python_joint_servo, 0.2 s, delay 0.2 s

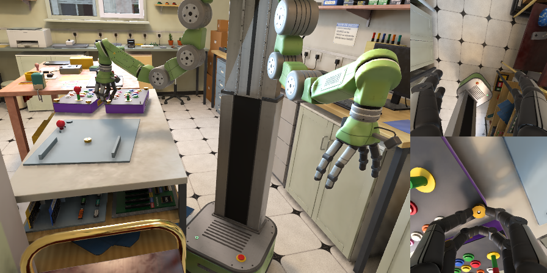R joints 78 5 37 74 126 139 45, 177 -668 72, 1 -14 -99, 100 6 0, 17, tips 18 -16 145, 18 18 146, -18 4 141, -18 -4 140. L joints 38 -11 78 49 113 156 -144, 417 461 139, 0 0 -100, 79 -62 0, 126, tips 18 74 147, 18 -74 147, -18 -74 147, -18 74 147. Torso joints 750. Base. Camera 1109 442 494, -80 -45 -41, -50 86 3
right.servo_j([1.364, 0.089, 0.647, 1.295, 2.198, 2.426, 0.781])
right.gripper.move(0.017)
right.move_thumb(0.018, -0.016, 0.145)
right.move_index(0.018, 0.018, 0.146)
right.move_middle(-0.018, 0.004, 0.141)
right.move_ring(-0.018, -0.004, 0.140)
left.servo_j([0.669, -0.192, 1.366, 0.849, 1.967, 2.730, -2.508])
left.gripper.move(0.126)
left.move_thumb(0.018, 0.074, 0.147)
left.move_index(0.018, -0.074, 0.147)
left.move_middle(-0.018, -0.074, 0.147)
left.move_ring(-0.018, 0.074, 0.147)
torso.move(0.750)
base.move(0.000, 0.000, 0.000)

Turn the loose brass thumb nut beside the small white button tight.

right.servo_j([1.360, 0.102, 0.634, 1.304, 2.155, 2.450, 0.923])
right.gripper.move(0.003)
right.move_thumb(0.018, 0.025, 0.116)
right.move_index(0.018, -0.039, 0.097)
right.move_middle(-0.018, -0.037, 0.105)
right.move_ring(-0.018, 0.036, 0.104)
left.servo_j([0.670, -0.194, 1.367, 0.851, 1.968, 2.730, -2.509])
